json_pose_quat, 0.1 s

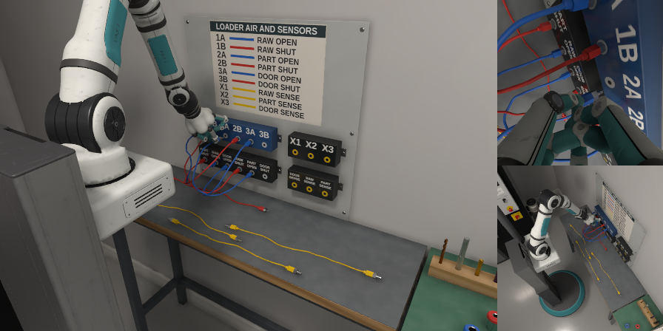R 602 150 1130, 56 -1 -83, 25 -95 18, 14, tips 0 -6 145, -14 4 120, 15 22 108, -8 7 149, 20 7 92. Base. Camera -322 -642 1646, 73 51 -46, 56 -83 -4
{"arm": {"position": [0.602, 0.150, 1.130], "rotation": [0.049, 0.944, 0.147, 0.290], "gripper": 0.014, "thumb": [0.000, -0.006, 0.145], "index": [-0.014, 0.004, 0.120], "middle": [0.015, 0.022, 0.108], "ring": [-0.008, 0.007, 0.149], "little": [0.020, 0.007, 0.092]}, "base": [0.000, 0.000, 0.000]}

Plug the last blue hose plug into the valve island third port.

{"arm": {"position": [0.610, 0.149, 1.128], "rotation": [0.048, 0.944, 0.147, 0.292], "gripper": 0.000, "thumb": [0.000, 0.003, 0.139], "index": [-0.015, 0.005, 0.118], "middle": [0.016, 0.022, 0.108], "ring": [-0.001, -0.007, 0.139], "little": [0.020, 0.007, 0.093]}}
